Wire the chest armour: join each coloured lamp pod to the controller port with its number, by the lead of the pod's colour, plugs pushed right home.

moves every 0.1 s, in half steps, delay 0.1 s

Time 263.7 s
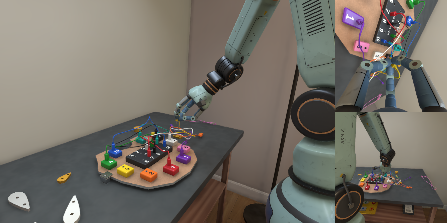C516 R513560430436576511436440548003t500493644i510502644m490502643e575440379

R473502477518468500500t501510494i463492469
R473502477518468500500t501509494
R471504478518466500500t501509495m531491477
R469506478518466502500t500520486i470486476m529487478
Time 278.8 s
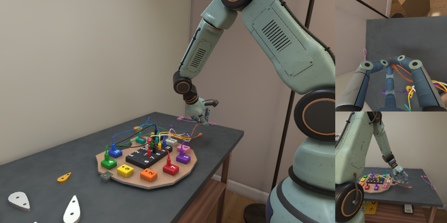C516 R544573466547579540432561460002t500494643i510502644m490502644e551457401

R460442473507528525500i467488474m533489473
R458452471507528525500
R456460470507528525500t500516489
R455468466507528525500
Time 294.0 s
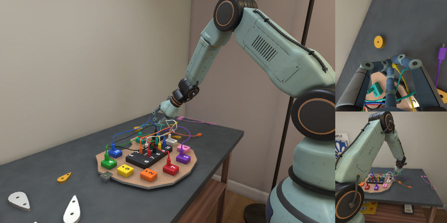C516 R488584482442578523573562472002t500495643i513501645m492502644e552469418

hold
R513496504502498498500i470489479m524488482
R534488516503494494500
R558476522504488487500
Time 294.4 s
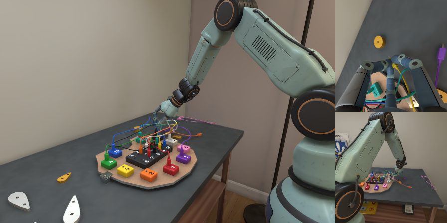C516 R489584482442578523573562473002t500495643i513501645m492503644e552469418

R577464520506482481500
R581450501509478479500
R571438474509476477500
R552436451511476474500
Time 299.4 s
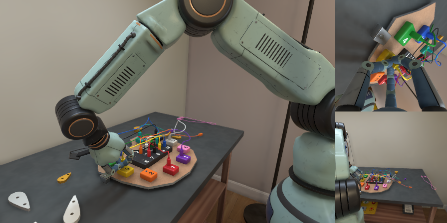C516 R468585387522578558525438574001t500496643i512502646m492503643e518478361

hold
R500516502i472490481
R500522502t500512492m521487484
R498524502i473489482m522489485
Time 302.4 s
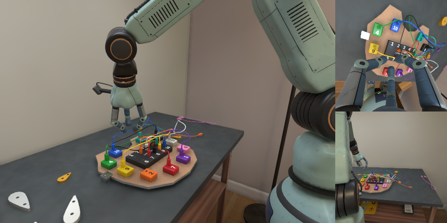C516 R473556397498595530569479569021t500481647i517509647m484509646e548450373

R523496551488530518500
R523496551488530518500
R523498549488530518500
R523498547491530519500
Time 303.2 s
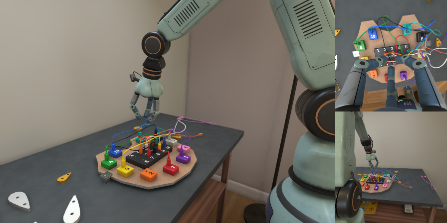C516 R483555420481596518595513529021t500481647i517509647m484509646e561445380

R523500547494532519500
R523500547494532519500
R523500547496532519500
R523500547498532518500
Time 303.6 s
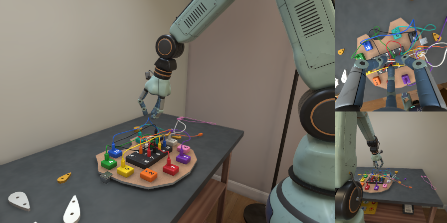C516 R487555429473594519596526509021t500481647i517509647m484509646e564444381

R523502547498532518500
R523502547498532518500
R523502547498532518500
R523500549500532518500
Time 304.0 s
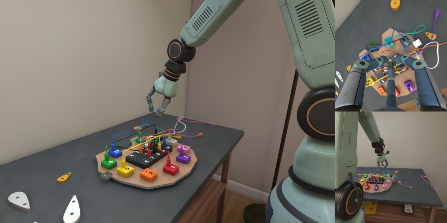C516 R492555439465590525591539485021t500481647i517509647m484509646e566443382

R525502551502532518500
R525504551502532518500
R525508553502534516500
R523512553502534516500
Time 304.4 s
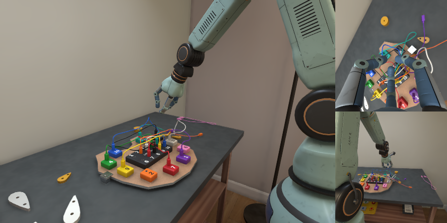C516 R497555452460584536577552462021t500481647i517509647m484509646e567444384

R522516558504534516500
R525522563506534515500
R528536559502534514500
R530548555499536510500
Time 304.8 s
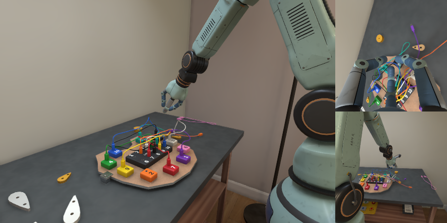C516 R501558463461579547561560448021t500481647i517509647m484509646e565445388

R527558553501536510500
R526564555503536508500
R524572557503536506500
R522578558505534505500
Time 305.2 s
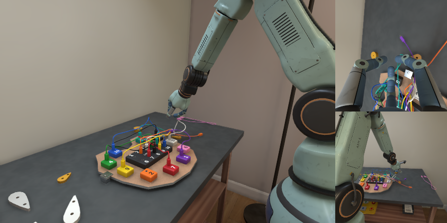C516 R508572477471576557537565433021t500481647i517509647m484509646e556455401

R515570548505528503500
R507556535504520501500
R501540524
R498526514500504500500
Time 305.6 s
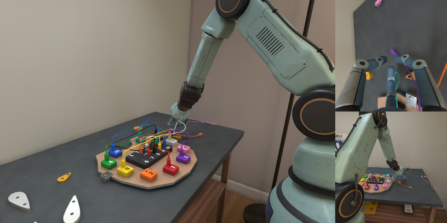C516 R511585486480574564524567430021t500481647i517509647m484509646e550463409

R499512506
hold
hold
hold
hold
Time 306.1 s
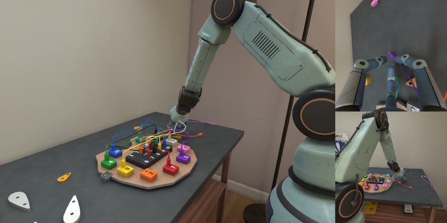C516 R511588488481574564523567429021t500481647i517509647m484509646e548466411

R494512517500498500500
R490522530500496500500
R493528525
R498526512
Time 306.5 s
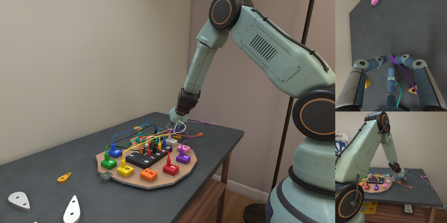C516 R510591492480574564524567429021t500481647i517509647m484509646e547469414

R499516504
R500508500
hold
R500502500i500501500
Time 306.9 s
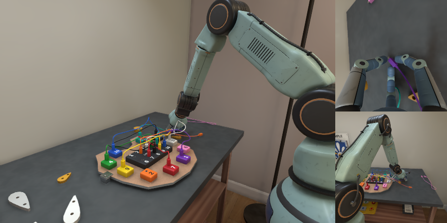C516 R510594493480574564524567430021t500481647i517508647m484509646e546472416

Rm499501501
hold
Ri500502500
hold
R498502500t500505500i495499500m504499500
R498504500i496499500m504498500
R500506500t500505500i496498500m504498500
R500508500t500505500i496498500m504498500
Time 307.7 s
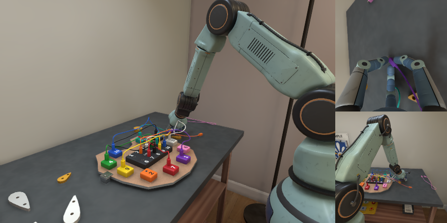C516 R510595493480574564524567430013t500486647i513507646m487507646e546472416

R500510502t500501500i499501500m501501500
R500510502t500507496i491497495m510497495
R500512502t500513491i482492488m519492488
Rt500519488i475489483m526489482
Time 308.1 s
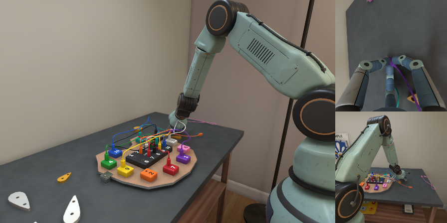C516 R510595493480574564524567430006t500490645i511503645m489503645e546473417

R500506500t500522485i471487477m530487476
R500496500t500525482i467485472m533485471
R500480500i467486471m534485470
R500458500t500522484
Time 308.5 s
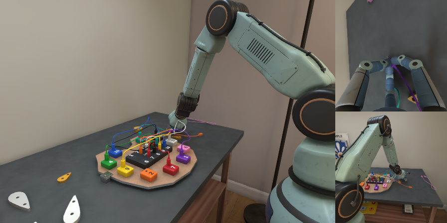C516 R510595493480574564524567430002t500494643i511502644m490501644e546473417

R500444500t500521485i466486471
R500452498
R500466500m534486470
R500482500m534486471
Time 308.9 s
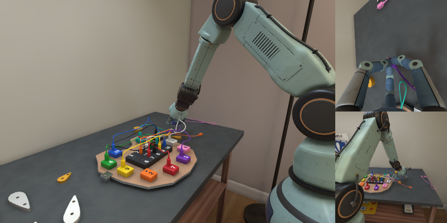C516 R509585493480574564524567430002t500494643i511502644m490501644e549466412

Rt500520486
Rm534487471
Ri466487471
hold
R500496498
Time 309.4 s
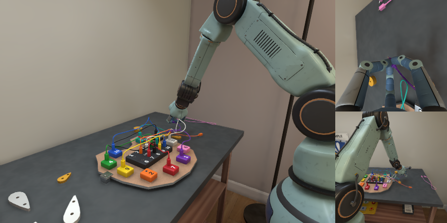C516 R510583493480574564524567430002t500494643i511502644m490502644e550465411

R500478486498494498500
R502456469494484499500t500519487
R501434451492476497500
R500424441489470495500
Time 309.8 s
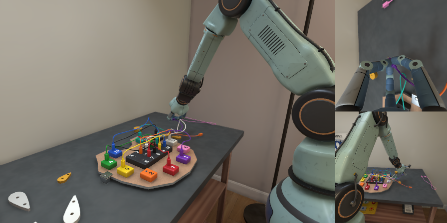C516 R509574486475577559532564430002t500494643i511502644m490502644e555457405

R496428438489466493500i465488471m535488470
R494438438489464491500
R488454439490466489500
R484464440490466487500t500518488
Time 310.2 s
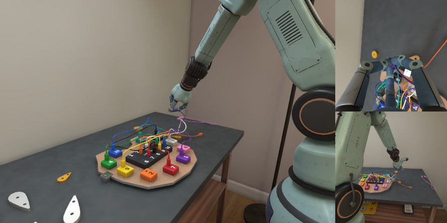C516 R508562474466582547550558435002t500494643i511502644m490502644e562449396

R482470442490466485500
R480474444490466485500
R481480446492468483500
R479484448492468483500t500517489m534488471
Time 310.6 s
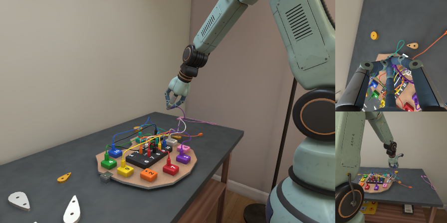C516 R504556461466588533571547447002t500494643i511502644m490502644e566445389

R477486451494466483500i465488471
R477488453493466481500i466489472
R475490453495468480500t500516489
R475494453495468480500t500516490i466489473m534489472
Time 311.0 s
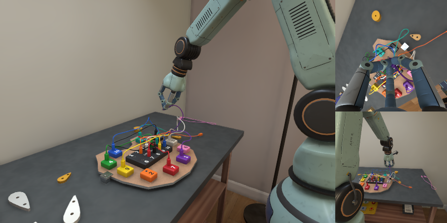C516 R499553449473594520589532467002t500494643i511502644m490502644e566444386

R473496453495468480500t500515490
R474496455497470478500
R474498455497470478500i467490474m533489473
R472500455499470478500t500515491
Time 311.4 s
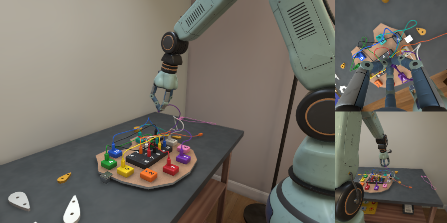C516 R493553439485598513598517489002t500494643i511502644m490502644e562446385

R472502457499470478500i466490473m534489472
R472504457501472478500t500514491
R470506458501472478500i467490475m533490474
R470506456503472477500
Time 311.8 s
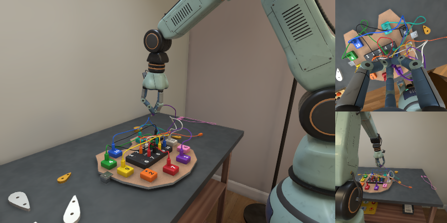C516 R488553431497599511600502508002t500493644i510503644m490502644e557448385

R470508456503472477500t500513492m532491475
R470510456505472477500i468491475
R468512454507472475500
R467514452507472475500t500512492
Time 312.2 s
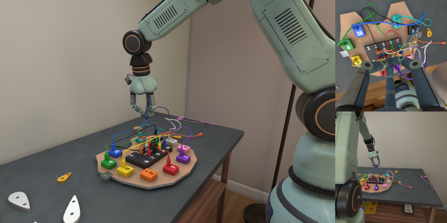C516 R481555420514598517593481531002t500493644i511503644m490502644e545454383

R467516450507474475500i468491476
R469520452509474477500
R469530454511474474500i467491475
R472540457513478474500i467491474m533490474
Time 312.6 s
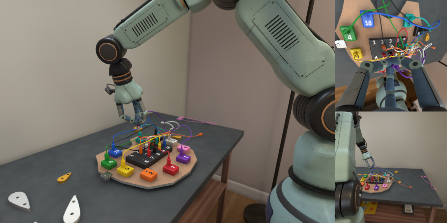C516 R475560410528592527580462547002t500493644i511503644m490502644e533462379

R475554465512480472500m533490473
R483564478512484472500
R492566489509490477500
R497560494506496483500
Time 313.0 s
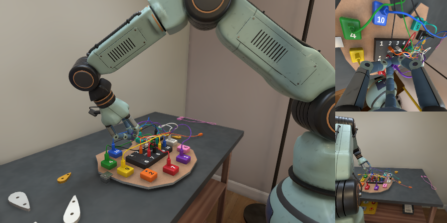C516 R471572405541582539565443551002t500493644i511503644m490502644e520476375

R500546498503498490500i466491473
R500530500t500512493
Rt500520486i470486477m530486476
hold
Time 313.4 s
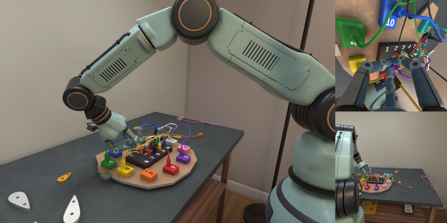C516 R472579405545580540561440551002t500493644i511503644m490502644e516481374

R500500500
Ri470487477m530487477
Rt500519487m529487477
Ri471487478
hold
R500500500500500498500
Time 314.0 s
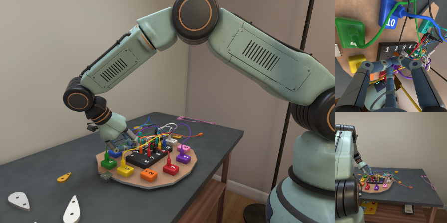C516 R472579405545580540561440551002t500494643i511502644m490502644e516481374

hold
hold
R500512502497500496500m529488478
R503522504497500492500
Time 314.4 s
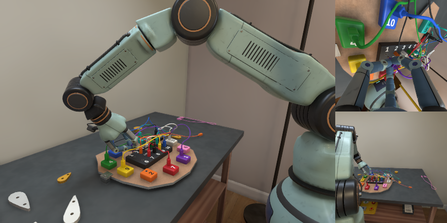C516 R472579405546580540561439551002t500494643i511502644m490502644e516482374

R505522503497500492500
R506516501
R504514497500500500500
R499512496
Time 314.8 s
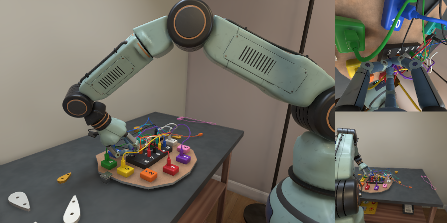C516 R473583405549578539558438552002t500494643i511502644m490502644e514485375

R498512498
R500512500t500517488i472487479m528487478
R502512502t500516489m528487479
hold
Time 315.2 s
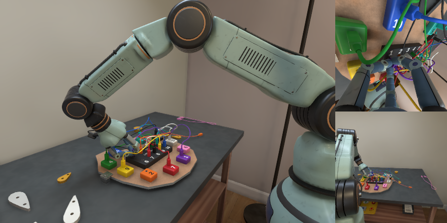C516 R472584405549578539558438552001t500495643i511503644m490503644e513486375

Ri472487480
hold
Rm527487480
Ri473487480
R502510502
